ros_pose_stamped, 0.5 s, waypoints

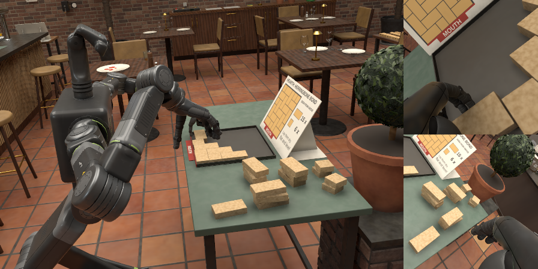R 331 -289 349, 0 0 -100, 94 35 0, 96, tips 15 -12 123, 21 106 124, 4 106 125, -13 107 122, -28 104 102. L 463 456 33, -7 0 -100, -99 9 7, 65, tips 15 -7 125, 24 -87 125, 6 -87 126, -10 -41 62, -22 -40 56. Base. Camera 198 -1231 783, 15 90 -41, 98 -19 -7
right_pose: {position: {x: 0.3313, y: -0.2894, z: 0.3492}, orientation: {x: -0.571, y: -0.821, z: -0.002, w: 0.000}}
right_gripper: {position: 0.0960}
right_thumb: {thumb_x: 0.0149, thumb_y: -0.0120, thumb_z: 0.1231}
right_index: {index_x: 0.0211, index_y: 0.1057, index_z: 0.1242}
right_middle: {middle_x: 0.0039, middle_y: 0.1063, middle_z: 0.1253}
right_ring: {ring_x: -0.0125, ring_y: 0.1067, ring_z: 0.1216}
right_little: {little_x: -0.0282, little_y: 0.1044, little_z: 0.1022}
left_pose: {position: {x: 0.4629, y: 0.4559, z: 0.0327}, orientation: {x: 0.676, y: -0.736, z: -0.025, w: 0.025}}
left_gripper: {position: 0.0649}
left_thumb: {thumb_x: 0.0154, thumb_y: -0.0067, thumb_z: 0.1247}
left_index: {index_x: 0.0240, index_y: -0.0865, index_z: 0.1254}
left_middle: {middle_x: 0.0065, middle_y: -0.0867, middle_z: 0.1256}
left_ring: {ring_x: -0.0104, ring_y: -0.0415, ring_z: 0.0616}
left_little: {little_x: -0.0216, little_y: -0.0397, little_z: 0.0558}
base: {forward: 0.0000, left: 0.0000, turn_left: 0.000}

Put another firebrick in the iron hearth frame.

right_pose: {position: {x: 0.3305, y: -0.2893, z: 0.3496}, orientation: {x: -0.571, y: -0.821, z: -0.003, w: 0.001}}
left_pose: {position: {x: 0.4424, y: 0.4576, z: 0.0326}, orientation: {x: 0.676, y: -0.736, z: -0.025, w: 0.026}}
left_gripper: {position: 0.0632}
left_thumb: {thumb_x: 0.0146, thumb_y: -0.0070, thumb_z: 0.1247}
left_index: {index_x: 0.0239, index_y: -0.0855, index_z: 0.1254}
left_middle: {middle_x: 0.0065, middle_y: -0.0853, middle_z: 0.1251}
left_ring: {ring_x: -0.0103, ring_y: -0.0412, ring_z: 0.0654}
left_little: {little_x: -0.0209, little_y: -0.0395, little_z: 0.0587}
base: {forward: 0.0000, left: -0.0001, turn_left: 0.000}
